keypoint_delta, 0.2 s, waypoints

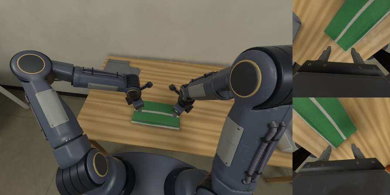R 182 635 356, 2 99 17, 71 -13 69, 66. L -53 635 392, 3 99 17, 46 14 -88, 66. Base. Head 8 55. Camera 777, 0 82 57, 100 0 0

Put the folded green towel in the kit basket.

R497520494508501491491501506 L501521494488500493511499503 B500500500 E499500
